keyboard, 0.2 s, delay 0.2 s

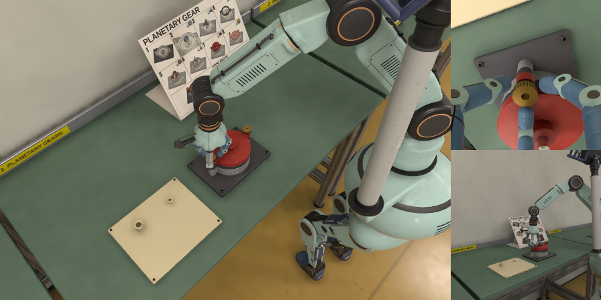R -45 867 602, 0 100 1, 4 -1 100, 35, tips 0 -26 147, 22 13 147, -22 13 147. Base. Camera 969, 0 81 58, 100 1 0

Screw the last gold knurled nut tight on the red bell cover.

> q26 x1
